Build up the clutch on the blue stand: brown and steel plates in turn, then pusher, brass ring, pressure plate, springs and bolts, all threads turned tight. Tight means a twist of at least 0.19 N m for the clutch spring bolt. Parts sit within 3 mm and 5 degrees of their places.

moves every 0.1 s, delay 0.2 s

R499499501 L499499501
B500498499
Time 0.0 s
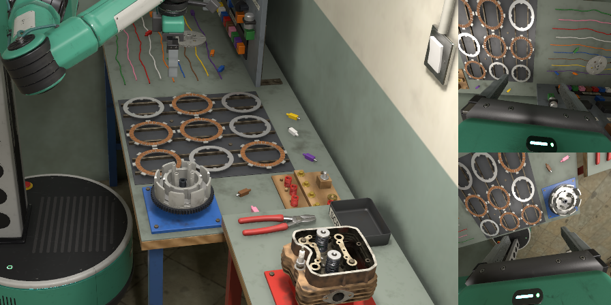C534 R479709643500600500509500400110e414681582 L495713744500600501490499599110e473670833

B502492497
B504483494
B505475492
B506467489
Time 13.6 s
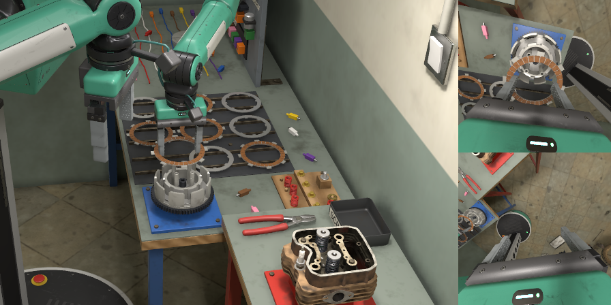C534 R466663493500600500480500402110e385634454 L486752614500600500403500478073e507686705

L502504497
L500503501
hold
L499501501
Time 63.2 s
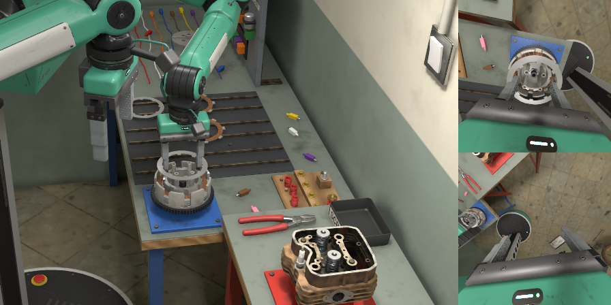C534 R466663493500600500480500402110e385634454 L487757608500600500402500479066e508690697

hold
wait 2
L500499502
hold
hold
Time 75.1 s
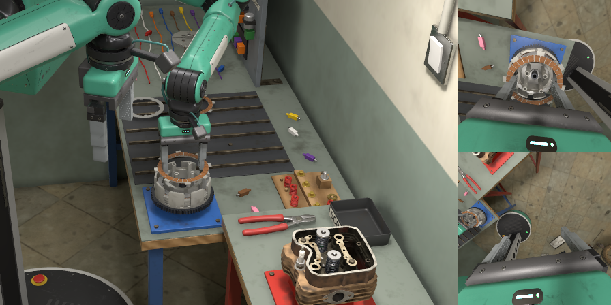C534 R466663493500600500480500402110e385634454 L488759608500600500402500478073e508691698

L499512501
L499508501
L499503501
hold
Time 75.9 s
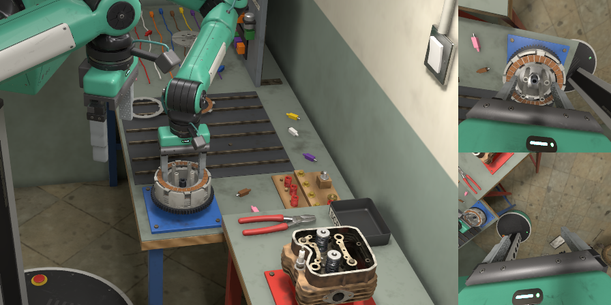C534 R466663493500600500480500402110e385634454 L488765608500600500402500479071e506694697

hold
hold
hold
L499491501
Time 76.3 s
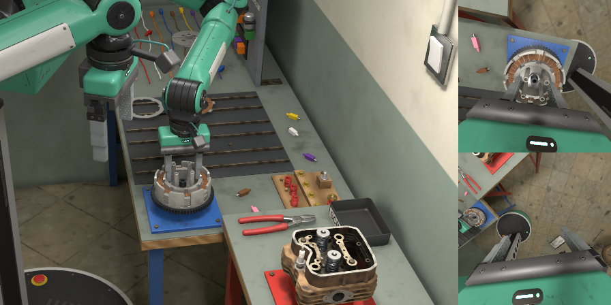C534 R466663493500600500480500402110e385634454 L488765608500600500402500479056e506694697

L499482502
L499473504
L498469509
L493477523
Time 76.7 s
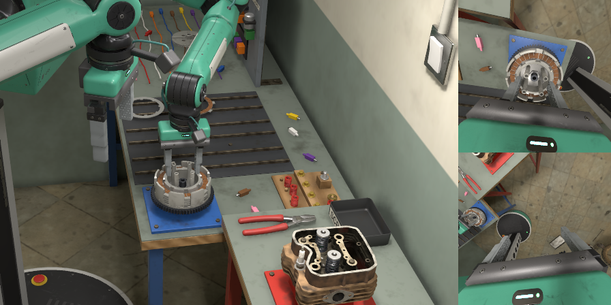C534 R466663493500600500480500402110e385634454 L488760608500600500402500479056e507692698

L489490538
L486500549
L486504553e482491550
L485507554e478490551
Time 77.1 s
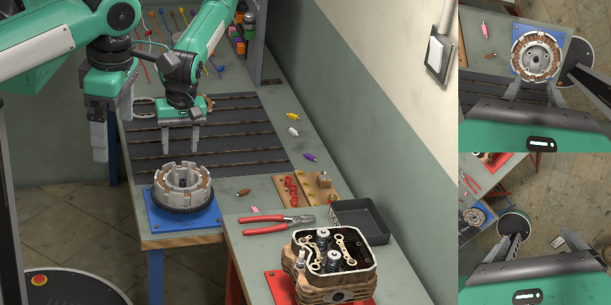C534 R466663493500600500480500402110e385634454 L484752619500600500402500478056e506687707

L485510554e474489551
L485511553
L486511553
L486511554500501500500
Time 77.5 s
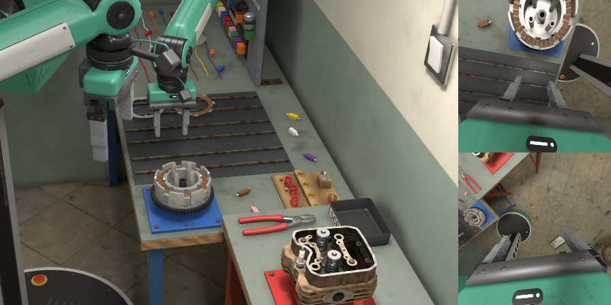C534 R466663493500600500480500402110e385635454 L478756642500600499402500479056e496683729

L485512554
L485511553
L485511554
L486511553
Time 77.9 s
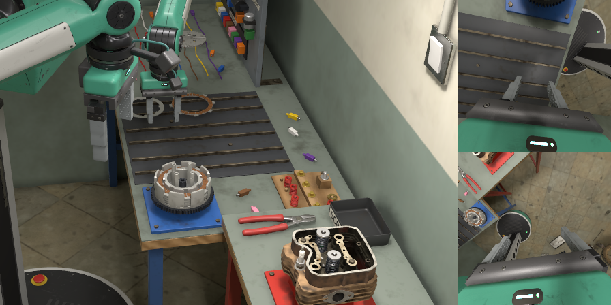C534 R466663493500600500480500402110e385634454 L471761665500600499402500479056e479677750

L486511553
L485511553
L485511553
L486511553
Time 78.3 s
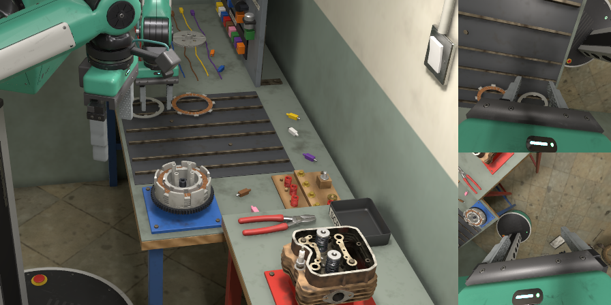C534 R466663493500600500480500402110e385634454 L465766688500600499402500479056e458666766

L486511553
L487511546
L489511537
L493513522
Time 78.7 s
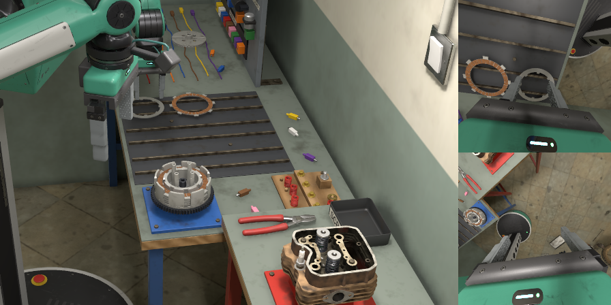C534 R466663493500600500480500402110e385634454 L458771710500600499402499479056e439652773

L497514509
L499511502
L500505500
L500502500
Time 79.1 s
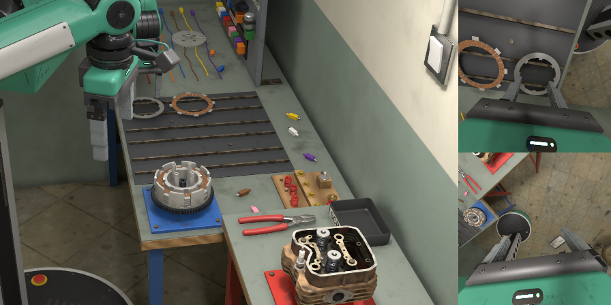C534 R466663493500600500480500402110e385634454 L456776718499600499402499480056e436649773

L499500500
hold
hold
hold
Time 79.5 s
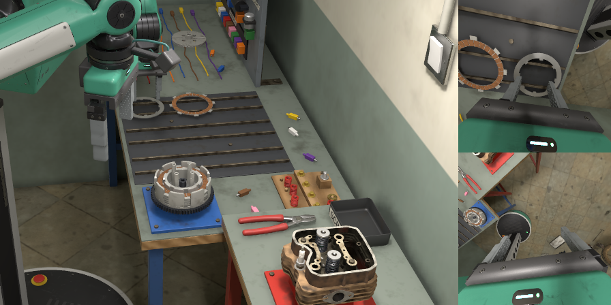C534 R466663493500600500480500402110e385634454 L456777718499600499402499479056e437650773

hold
L499500499
hold
L499500499
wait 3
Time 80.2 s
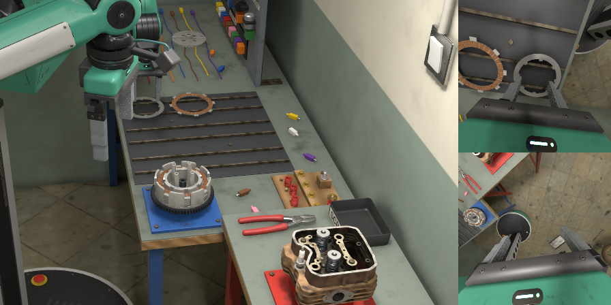C534 R466663493500600500480500402110e385634454 L456778717499600499402499479056e437651773

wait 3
L496505500501500499500
L493511499
L495512499500499499500
L498509500
L499508500500500500500
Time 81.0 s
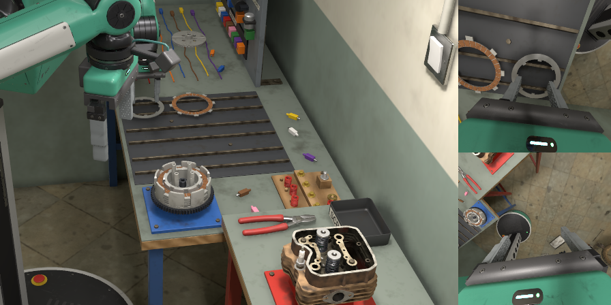C534 R466663493500600500480500402110e385634454 L455780717500600500402500479056e439653773

L499508500
L499505500
L499503500500500500513
L499501500
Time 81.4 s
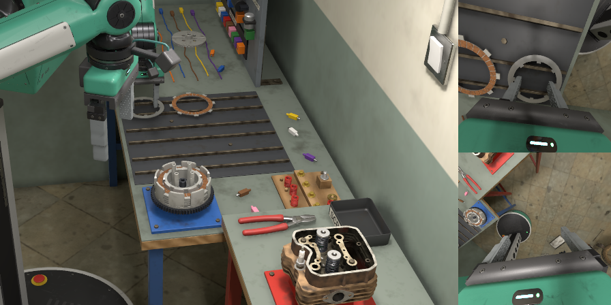C534 R466663493500600500480500402110e385634454 L454784717501600500402501479056e442656772

hold
hold
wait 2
L500491499
L500482495
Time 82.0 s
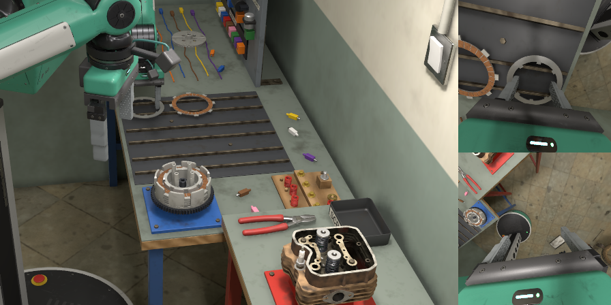C534 R466663493500600500480500402110e385634454 L454785717500600500402501479066e442656772

L504475482
L508472469
L511474458
L512479452
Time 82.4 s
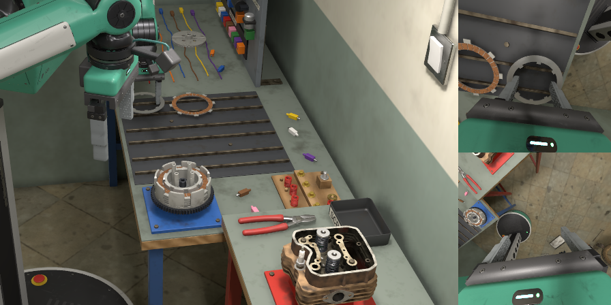C534 R466663494500600500480500402110e385634454 L455778714501600500402501479066e440654773

L513483449e538525486
L513485449e546526480
L514487449e548528475
L513488448e548529470
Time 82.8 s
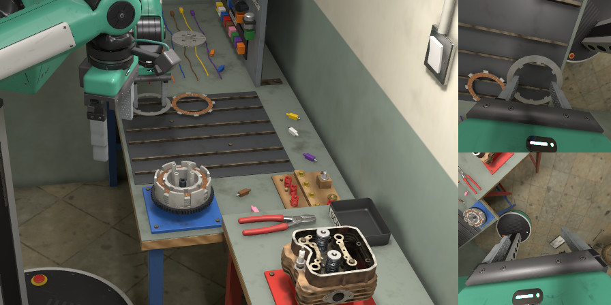C534 R466663493500600500480500402110e385634454 L461769694500600500402500479066e450661769

L513487447
L514487448
L513488449
L513487449e543518454
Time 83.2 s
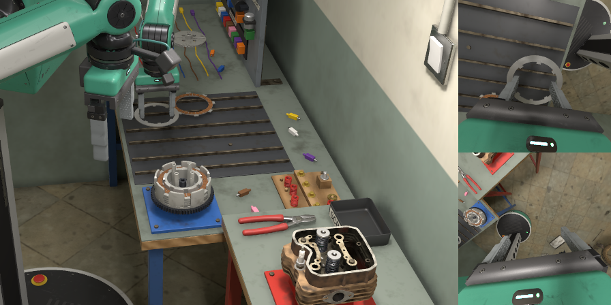C534 R466663493500600500480500402110e385634454 L468764672501600501402501479066e471673757

L513487448e542514451
L514487448
L513489449
L514490448
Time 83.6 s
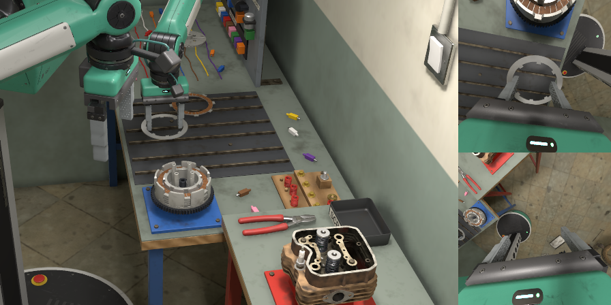C534 R466663493500600500480500402110e385634454 L475759649501600501402501479066e490682738

L514493448
L513496448e521506448
L513497451e517504451
L512498457e512504458
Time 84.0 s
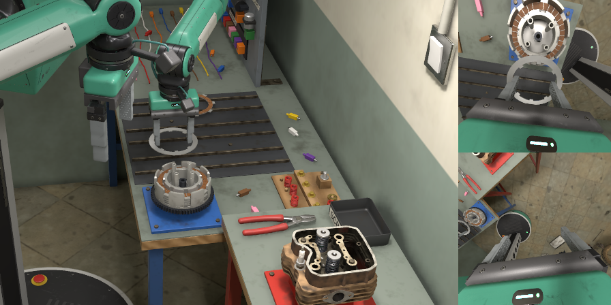C534 R466663493500600500480500402110e385634454 L482755627501600501402501479066e503687716

L507502472e506504472
L503504486499500500500
L501504496
L500503501
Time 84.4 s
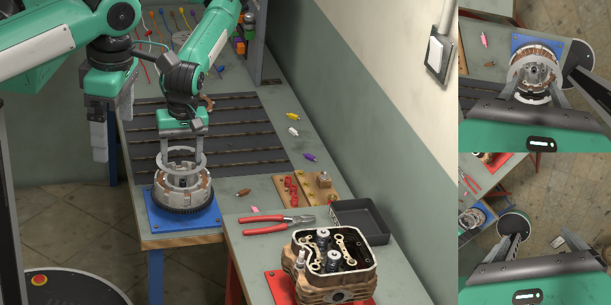C534 R466663493500600500480500402110e385634454 L487755609501600501402501479066e509688698

hold
hold
hold
hold
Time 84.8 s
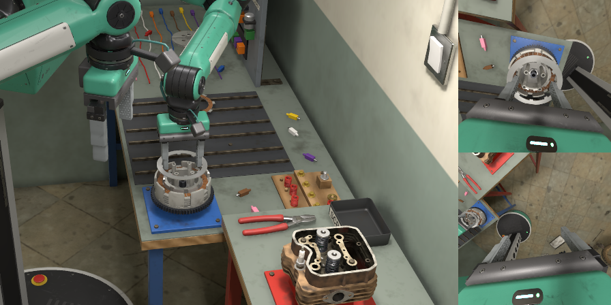C534 R466663493500600500480500402110e385634454 L487756608501600500402501479066e508689697

hold
L499499502
hold
hold
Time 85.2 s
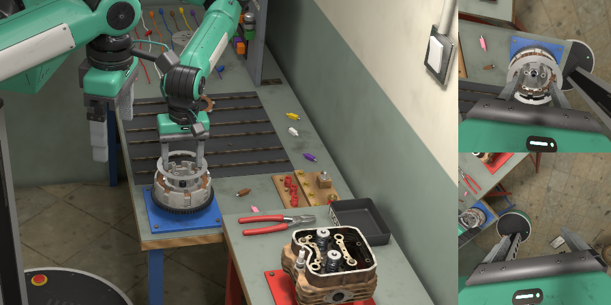C534 R466663493500600500480500402110e385634454 L487756608501600500402501479066e508689697

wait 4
L501505502
L502510503500500501500
L501512503
L500511502
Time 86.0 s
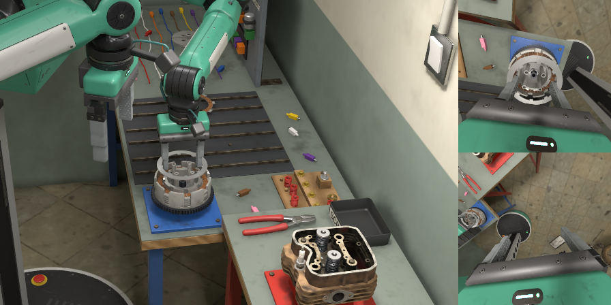C534 R466663493500600500480500402110e385634454 L488757608501600500402501479066e508690697

L499512501
L498511501
L499507501
L500503501
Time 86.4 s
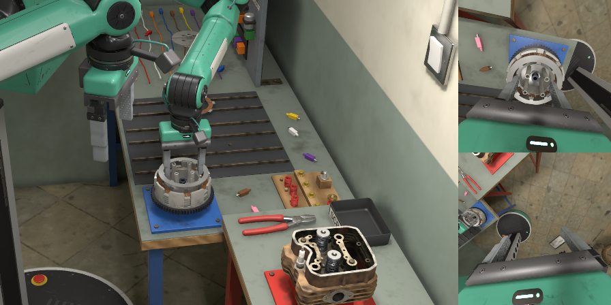C534 R466663493500600500480500402110e385634454 L488763608500600500402500479066e507692697

hold
L499500501
L499499501500500500490
hold
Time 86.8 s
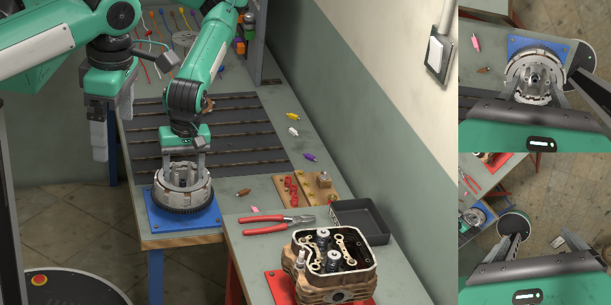C534 R466663493500600500480500402110e385634454 L488765608500600500402500479066e506693697

hold
hold
hold
hold
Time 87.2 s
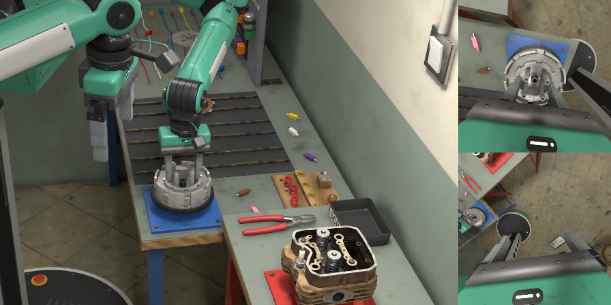C534 R466663493500600500480500402110e385634454 L488765608500600500402500479056e506693697

L499491501
L499482501
L500472504
L500469510500500500508
L500478524
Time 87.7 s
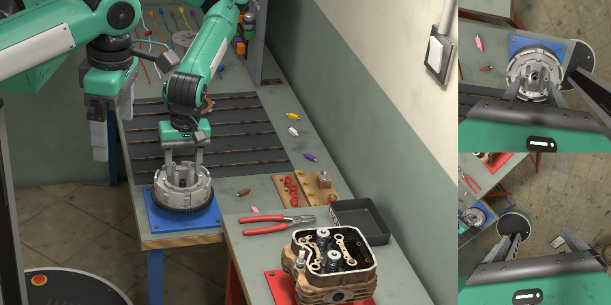C534 R466663493500600500480500402110e385634454 L488760608500600500402500479056e507692698

L500491540
L501500551
L501504556e481487555
L501507557e477485555
